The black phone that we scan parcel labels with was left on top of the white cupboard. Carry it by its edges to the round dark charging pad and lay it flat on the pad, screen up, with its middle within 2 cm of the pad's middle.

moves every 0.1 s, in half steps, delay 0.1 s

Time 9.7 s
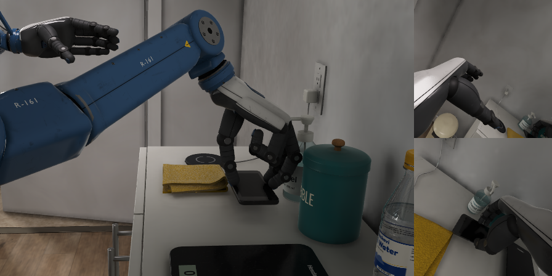C516 R523580461500600500599500512050t520530676i534599678m509604678r486561580l469559573e433542363 L425535565586525455449531419136t521515675i530352677m506351678r482350673l460353646e255563544

R445478535502470501500e499496489
R445476550502466501500e504494501
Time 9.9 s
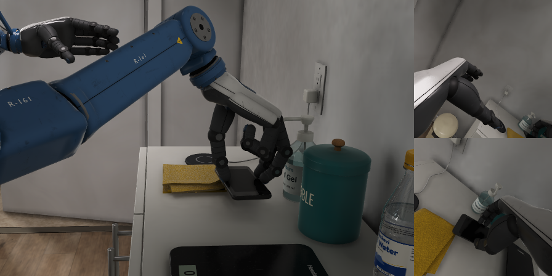C516 R519578463501600500598500520050t520530676i534599678m509604678r486561580l469559573e433542360 L425535565586524455449531419136t521515675i530352677m506351678r482350673l460353646e255563544

R450476560502462501500
R458480569501462502500
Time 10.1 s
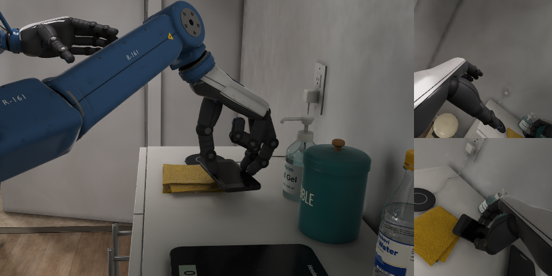C516 R513576468501600500595499531050t520530676i534599678m509604678r486561580l469559573e433541360 L425535565586524455449531419136t521515675i530352677m506351678r482350673l460353646e255563544

R465484573501462502500
R472486577502462501500
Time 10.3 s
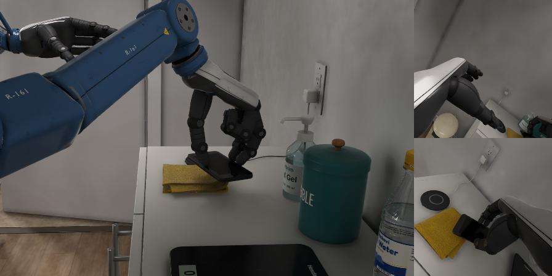C516 R508575475500600500590500544050t520530676i534599678m509604678r486561580l469559573e434540362 L425535565586524455449531419136t521515675i530352677m506351678r482350673l460353646e255563544

R477488581502462501500
R484490581502462501500
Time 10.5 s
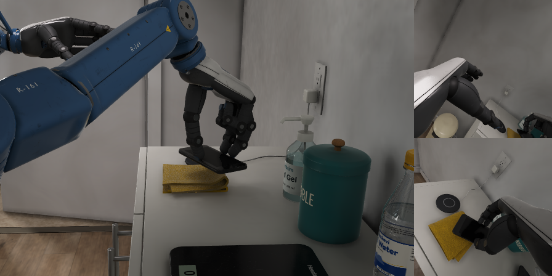C516 R505574483500600499583500556050t520530676i534599678m509604678r486561580l469559573e436539366 L425535565586524455449531419136t521515675i530352677m506351678r482350673l460353646e255563544

R487494582504462501500
R492498581504462499500e518480556
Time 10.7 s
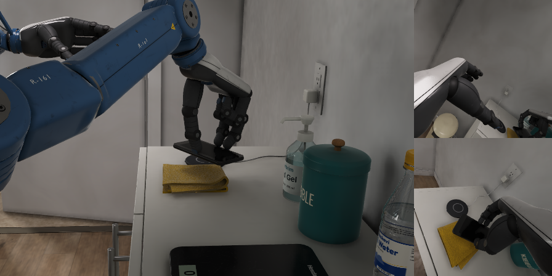C516 R504573492500600499574501567050t520530676i534599678m509604678r486561580l469559573e438538371 L425535565586524455449531419136t521515675i530352677m506351678r482350673l460353646e255563544

R496502582504462499500
R498506581502462499500
